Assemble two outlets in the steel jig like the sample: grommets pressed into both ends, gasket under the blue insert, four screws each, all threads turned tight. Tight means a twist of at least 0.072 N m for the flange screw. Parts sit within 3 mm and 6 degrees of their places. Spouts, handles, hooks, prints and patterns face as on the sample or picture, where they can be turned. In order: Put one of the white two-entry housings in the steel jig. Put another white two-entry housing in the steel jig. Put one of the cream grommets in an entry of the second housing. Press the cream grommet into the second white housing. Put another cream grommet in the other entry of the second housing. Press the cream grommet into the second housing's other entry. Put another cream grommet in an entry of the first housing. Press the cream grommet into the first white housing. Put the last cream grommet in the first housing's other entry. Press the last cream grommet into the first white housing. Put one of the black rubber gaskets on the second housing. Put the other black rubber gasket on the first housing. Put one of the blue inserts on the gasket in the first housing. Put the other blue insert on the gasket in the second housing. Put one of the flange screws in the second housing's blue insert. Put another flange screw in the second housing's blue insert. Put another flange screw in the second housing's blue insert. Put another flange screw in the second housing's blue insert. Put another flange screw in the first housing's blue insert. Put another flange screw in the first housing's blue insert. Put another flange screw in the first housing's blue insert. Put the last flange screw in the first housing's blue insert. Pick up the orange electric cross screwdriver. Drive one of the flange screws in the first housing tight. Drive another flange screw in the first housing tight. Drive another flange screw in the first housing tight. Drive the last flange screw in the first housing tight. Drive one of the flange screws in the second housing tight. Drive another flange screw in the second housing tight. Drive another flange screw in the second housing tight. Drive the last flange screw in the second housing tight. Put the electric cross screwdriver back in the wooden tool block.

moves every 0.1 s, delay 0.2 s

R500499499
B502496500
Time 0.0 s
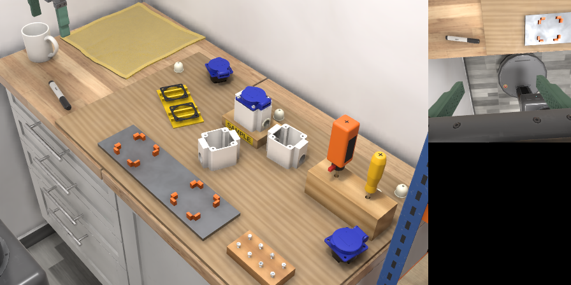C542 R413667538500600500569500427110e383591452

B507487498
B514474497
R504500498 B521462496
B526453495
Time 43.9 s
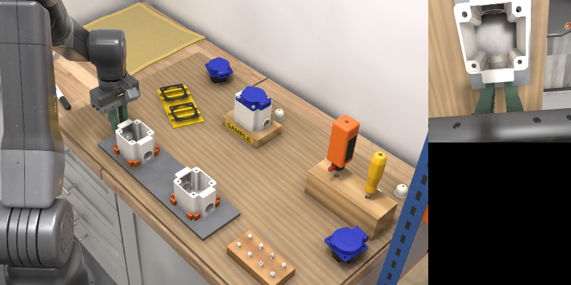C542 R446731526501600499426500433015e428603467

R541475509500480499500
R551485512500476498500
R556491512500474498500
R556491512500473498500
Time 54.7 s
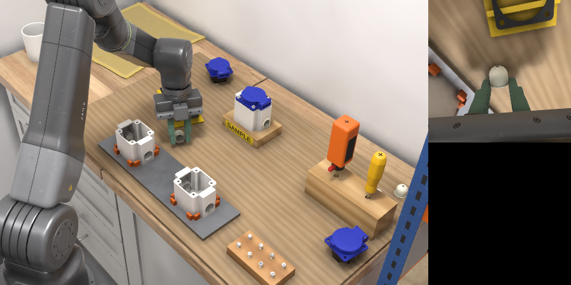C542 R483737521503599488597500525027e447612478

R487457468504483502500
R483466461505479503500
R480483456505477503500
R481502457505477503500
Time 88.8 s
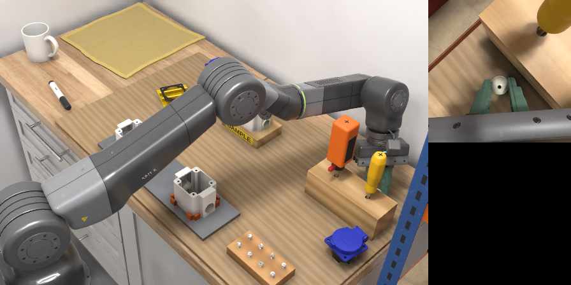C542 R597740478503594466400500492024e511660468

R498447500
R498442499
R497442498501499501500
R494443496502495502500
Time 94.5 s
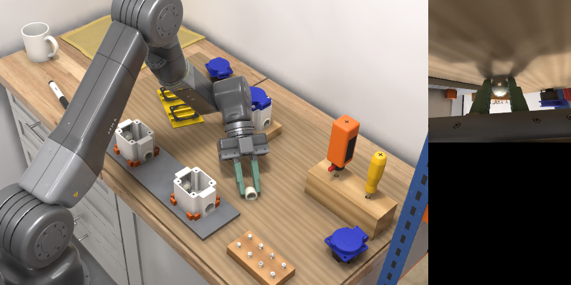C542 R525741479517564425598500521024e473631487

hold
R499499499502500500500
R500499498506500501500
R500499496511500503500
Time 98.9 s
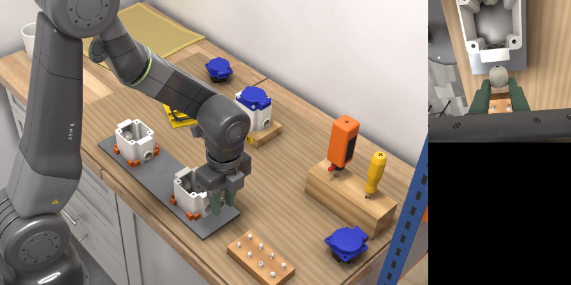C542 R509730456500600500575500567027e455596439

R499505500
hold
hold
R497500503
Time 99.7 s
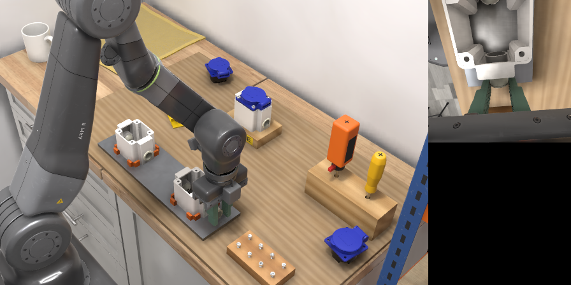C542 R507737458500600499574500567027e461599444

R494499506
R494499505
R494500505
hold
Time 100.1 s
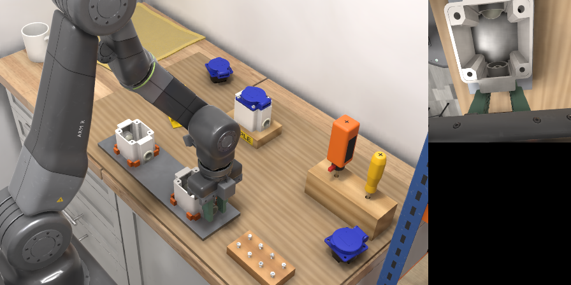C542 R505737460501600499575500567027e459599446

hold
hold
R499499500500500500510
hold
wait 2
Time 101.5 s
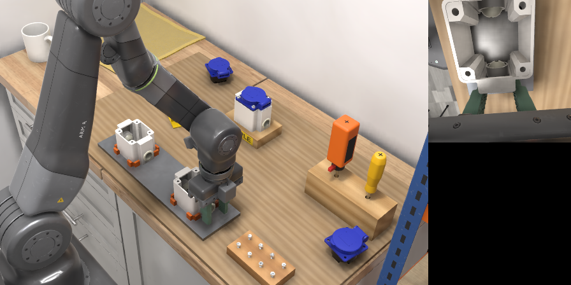C542 R506738460499600501574500567037e461599446

hold
hold
R498499501
R496500503
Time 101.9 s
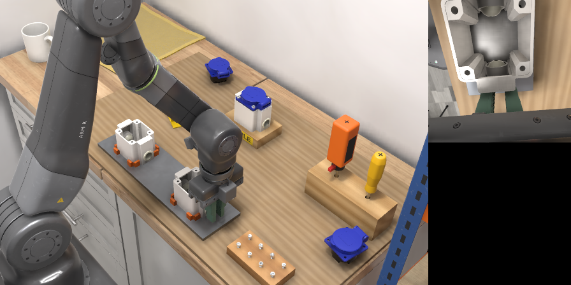C542 R506738460499600501574500567014e461599446

R495500504
R495500505
R494499505
R492499507
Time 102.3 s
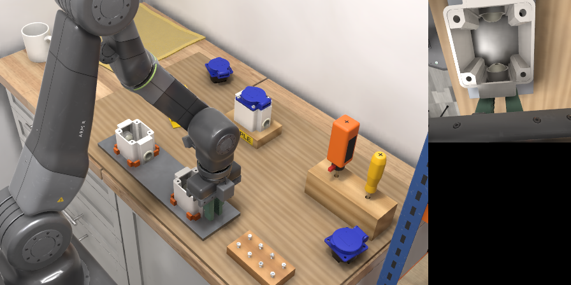C542 R505738461500600501574500567014e460599446

R492500507
R492500507
hold
hold
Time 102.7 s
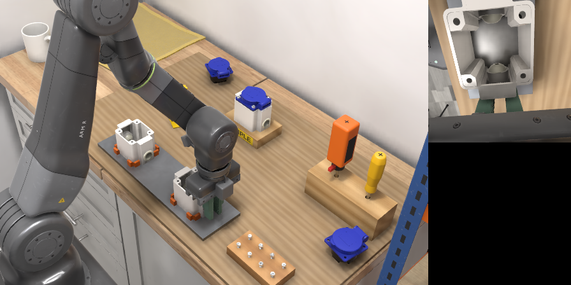C542 R504738461501600500574499567014e459599447

R497499501
R501496497
R504492495
R504487494
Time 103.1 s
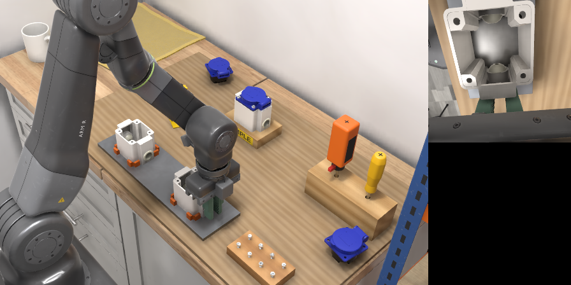C542 R504737461501600500574500567014e459599447

R502478496
R500469499500501500513
R497464507500505500500
R495466517500510500500
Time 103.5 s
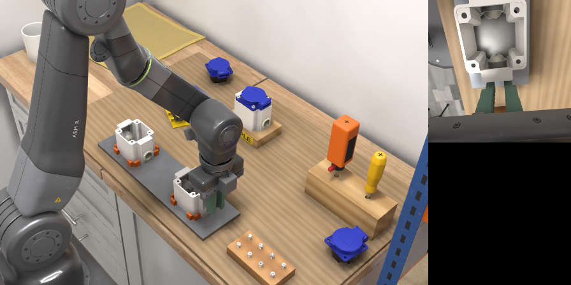C542 R506730460500600501574500567014e456597443

R492479531500518500500
R490493541500525501500
R489501546500528501500
R489503547500529500500
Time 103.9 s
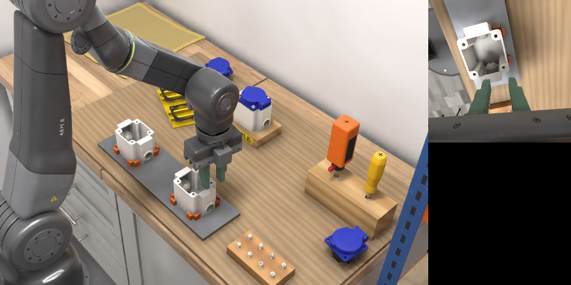C542 R503719469500600501586499551027e447593438

R488504547500529500500
R488504546500529500500
R489504546500530500500
R489503546501530500500
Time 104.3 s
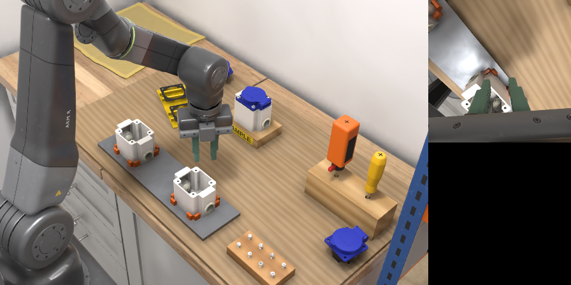C542 R499720486500600500599500516027e447596448

R488503546501529500500
R488503546501529501500
R489504546501529501500
R489504546500529500500
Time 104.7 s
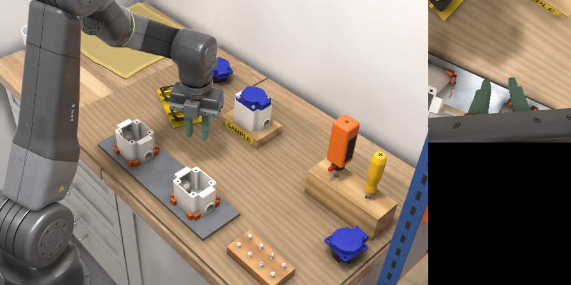C542 R494722509500600500595500468027e447599458

R488503546500529500500
R488503546501530500500
R489503546501530500500
R489504545501528500500
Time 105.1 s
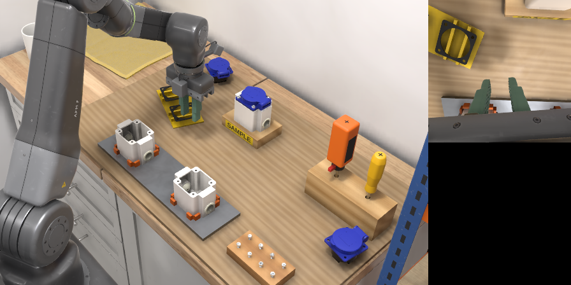C542 R489724529500600500573500431027e447605471

R490509538500524500500
R492515530500520500500
R496521518501513500500
R498522507
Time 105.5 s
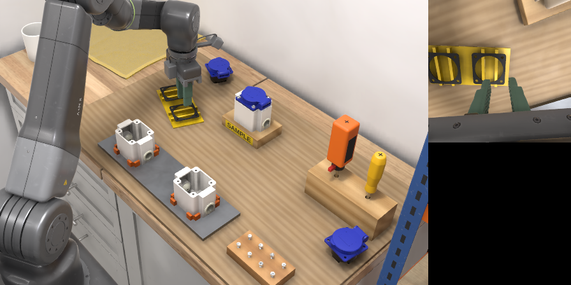C542 R485727547500600499541499409027e446613482

R499514500501501500500
hold
hold
R500498499500500500500
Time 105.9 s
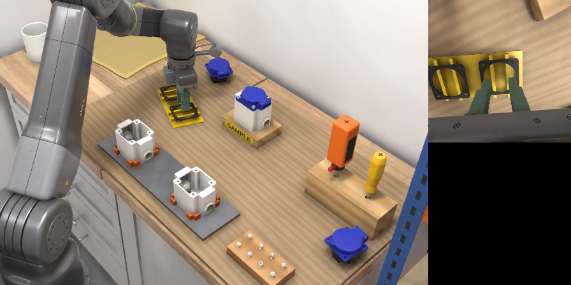C542 R484734551500600500533500406027e446618489

R500499499
R500500499
R500504498
R500509499
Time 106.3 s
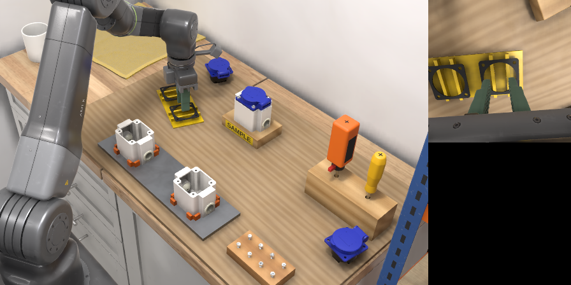C542 R484734551500600500533500406027e446618489

R501511499
R501510499
R500506498
hold
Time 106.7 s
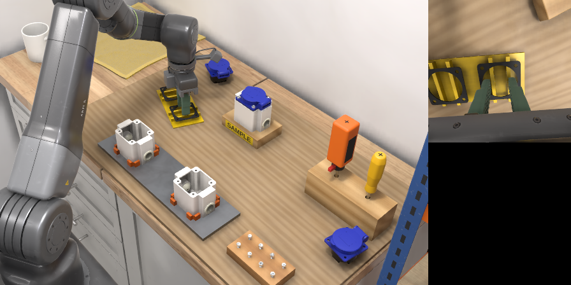C542 R485738551500600500533500406027e447620490

R500500499
R500500499500500500512
hold
hold
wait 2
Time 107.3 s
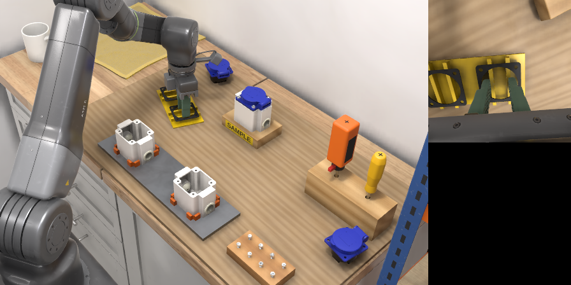C542 R485739551500600500533500406027e447621491

hold
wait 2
R499488497
R496476494500499500500
R489468485500496500500
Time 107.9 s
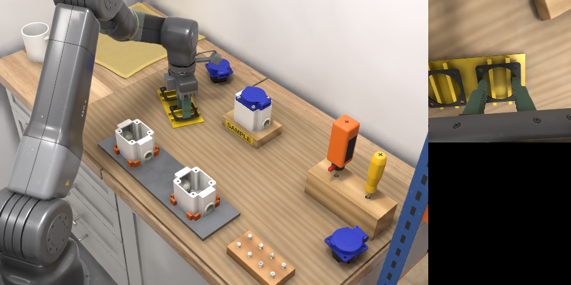C542 R484739551500600500533500406037e447621491

R482469474500492500500
R476472465500490500500
R473475460500489500500
R472477458500488501500
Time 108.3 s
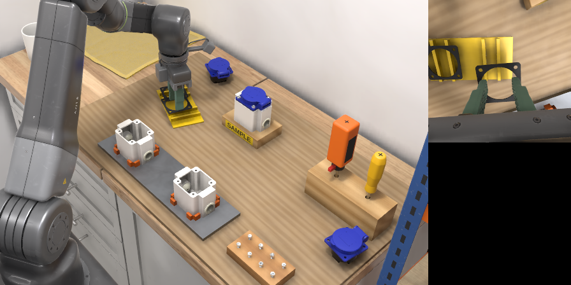C542 R479727544500600500541500409037e443612482

R472478458500488501500
R472478459500488500500
R473480461499489500500
R477488467499490500500
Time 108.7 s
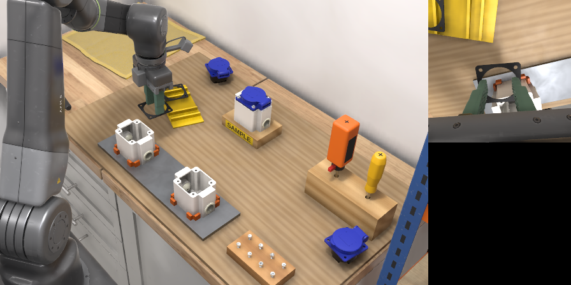C542 R469719528500600500554500416037e435600465

R483499475500492500500
R490510485
R495517492499498501500
R498513498
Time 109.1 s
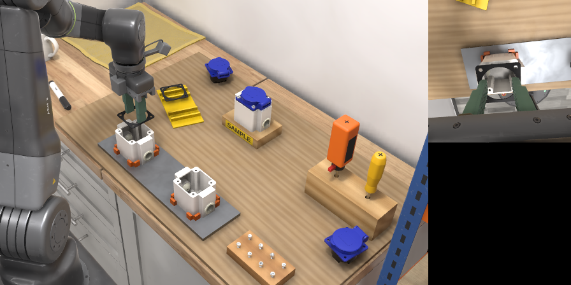C542 R458714514501600501567500425037e429594451

R500505499500500500500
hold
hold
hold
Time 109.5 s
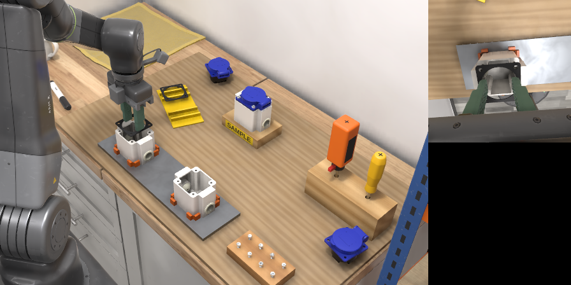C542 R457719513500600500567500426037e430595453

hold
hold
R501500499
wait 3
R500506499
R500512500
R500512500
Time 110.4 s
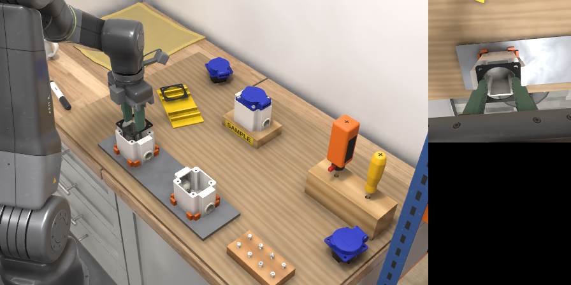C542 R458719513500600500567500426037e430595453

R500509499
R500505498
R500502499
hold
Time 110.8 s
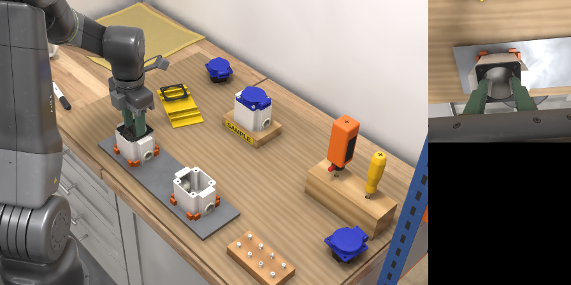C542 R458723513500600500567500426037e430596457

R500500499500500500490
hold
hold
hold
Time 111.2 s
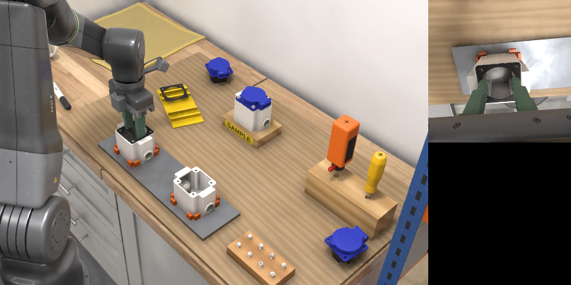C542 R458724513500600500567500426037e430596458

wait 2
R500488500
R501478504
R504478513500503500500
R508486524500505500500
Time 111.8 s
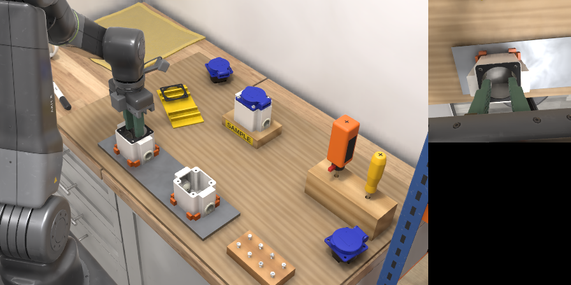C542 R458724513500600500567500426027e430596456

R513497537500507500500
R515505546500509500500
R517509551500510500500
R517509551501510500500
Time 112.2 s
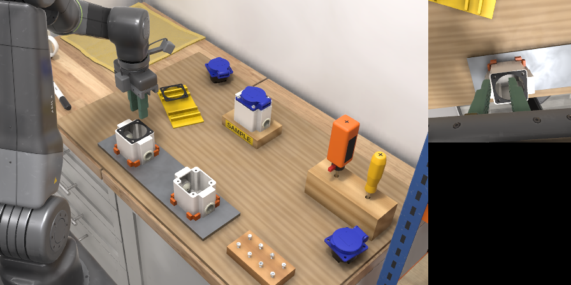C542 R460716521500600500563500423027e431597460

R517509551501510500500
R517509551501510500500
R517509551501510500500
R516509549501510500500
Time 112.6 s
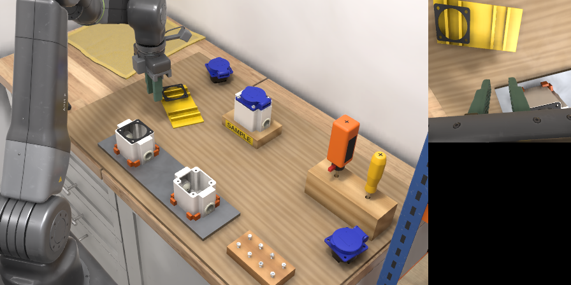C542 R468720545500600500550500413027e436607477

R514513543500509500500
R511518533500507500500
R507523519501504500500
R503523508
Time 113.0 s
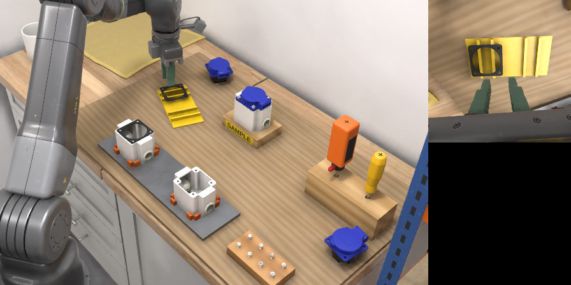C542 R474724564500600500538500408027e441621493

R501514501
hold
hold
hold
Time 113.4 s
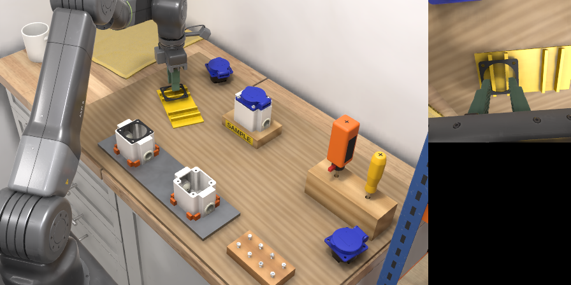C542 R477734572499600500533500406027e443629500

hold
hold
hold
R499498498
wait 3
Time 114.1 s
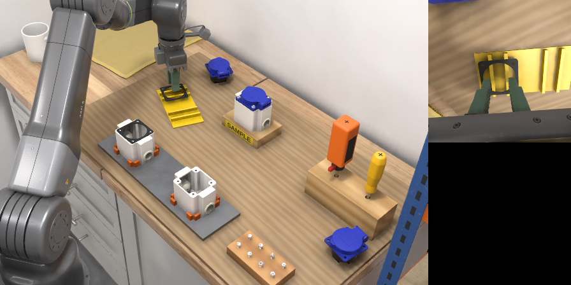C542 R477734572500600500533500406027e443628499

R500505499
R500510499
R500512499
R499510499500500499500
R499507498
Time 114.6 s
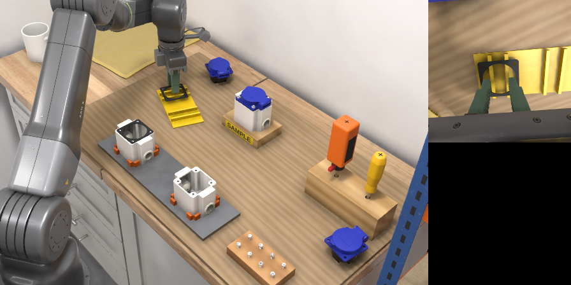C542 R477736572500600500533500406027e443629500

hold
R500500499
R500500499500500500512
hold
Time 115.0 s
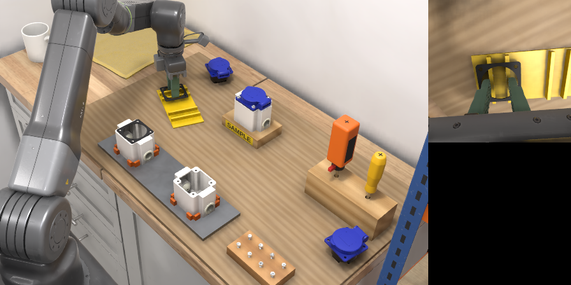C542 R476739572500600500533500406027e443630501

hold
hold
hold
hold
R501488497
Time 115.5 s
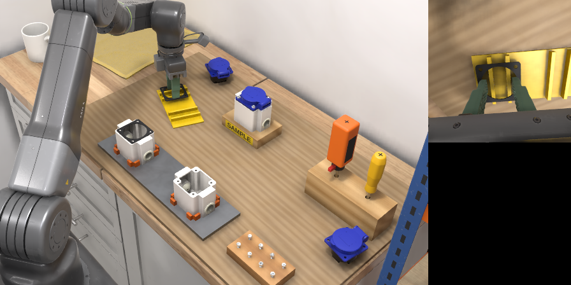C542 R476740572500600500533500406037e443631501

R501478494
R503473484500499500500
R505476472500497500500
R507481460500495500500
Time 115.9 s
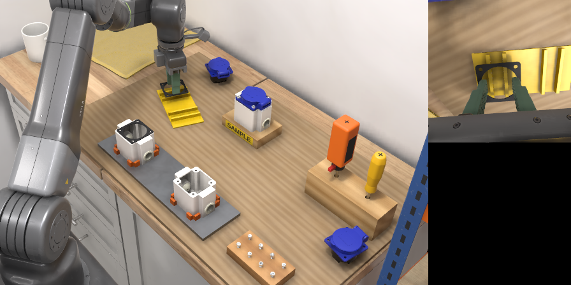C542 R477734570500600500534500406037e442628499

R508486452500495500500
R508488449500495500500
R509489448500494500500
R509489448500494500500
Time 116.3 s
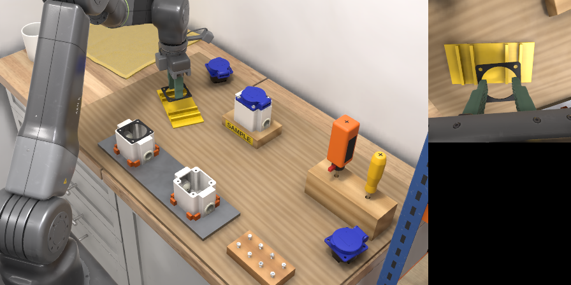C542 R479727556500600500539500408037e443617488

R509489448500494500500
R508488448499494500500
R509489449499494500500
R509489449499495500500
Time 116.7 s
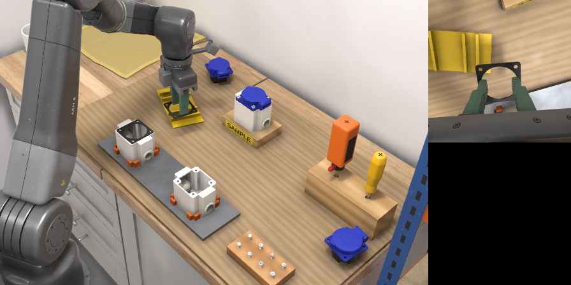C542 R484722531500600501548500412037e443606473

R509489448500495500500
R508488448500494500500
R508489448499494500500
R509489449499494500500
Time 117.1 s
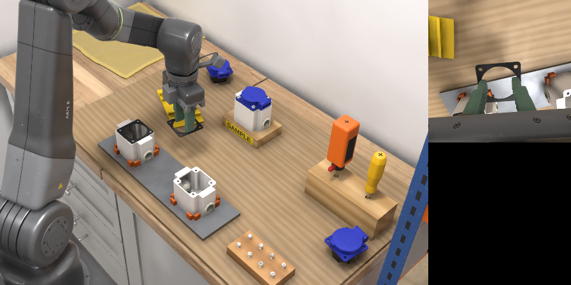C542 R487718510500600501555500416037e443598459

R509489449500494500500
R508489450500495500500
R508491453499495500500
R507499461499495500500
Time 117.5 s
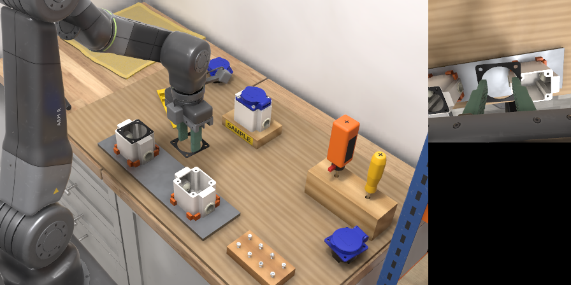C542 R491713488500600501562501422037e440593444

R505507470
R503515482499498499500
R501518491
R500513498
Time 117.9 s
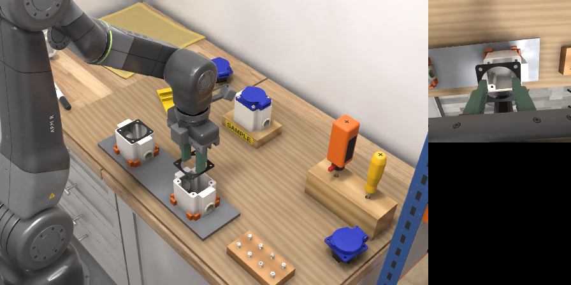C542 R494714473500600500566500425037e438591435

R500505500500500500500
hold
hold
hold
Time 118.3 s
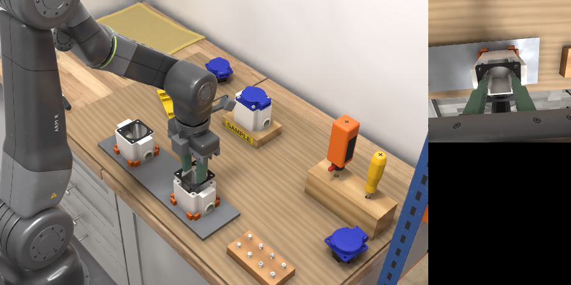C542 R494719472500600500567500426037e441592438

hold
hold
R500500500
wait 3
R499506500
R499512500
R500513500
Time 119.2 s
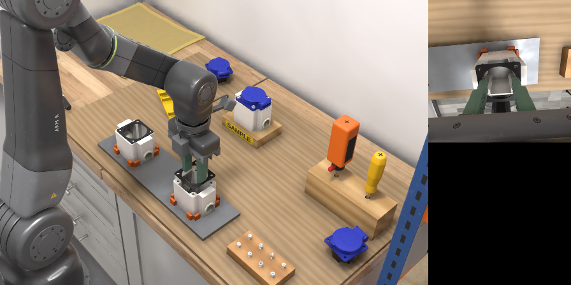C542 R494719472500600500567500426037e441592438

R500509500
R499505500
R499502499
hold
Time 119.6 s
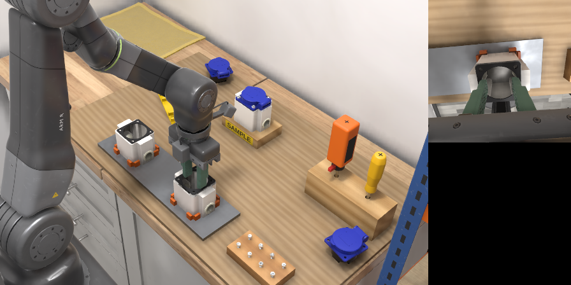C542 R494723472500600500567500426037e444593441

hold
R500500500501500500490
hold
hold
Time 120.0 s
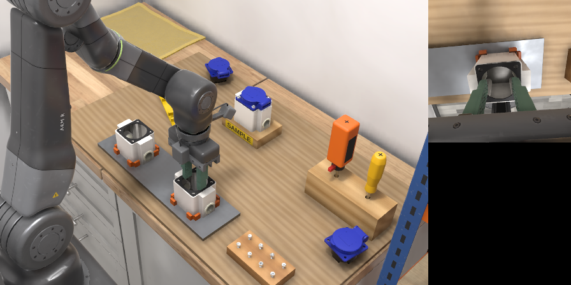C542 R494724472500600500567500426037e444593442

hold
hold
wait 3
R500487499500501500500
R502476498500503500540
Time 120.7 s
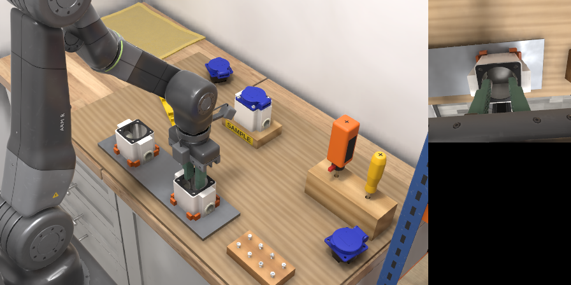C542 R494724472500600501567500426027e445593442

R510475495500513500540
R518483492500523500540
R523491490499528500540
R524497489499529500540
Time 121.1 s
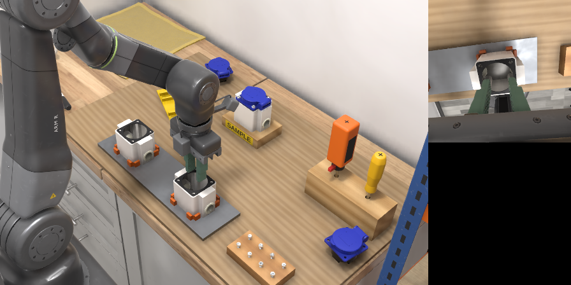C542 R496717471500600501561500421027e441592437

R524500489500529500528
R523500489500529500500
R523500489500530500500
R524500489500530500500
